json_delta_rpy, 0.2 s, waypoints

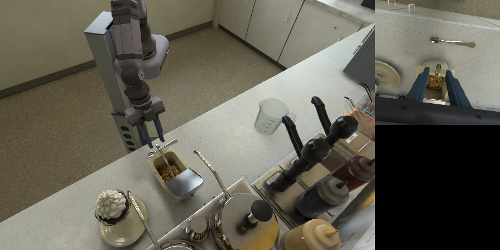R 224 -403 133, 25 -24 -94, 71 71 1, 39. Camera 402 -811 806, -9 60 -79, 98 17 3

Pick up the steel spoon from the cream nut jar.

{"arm": {"position": {"x": 4.9, "y": -4.7, "z": -24.1}, "rotation": {"roll": -0.1, "pitch": -0.1, "yaw": 0.0}, "grip": 0.27}}
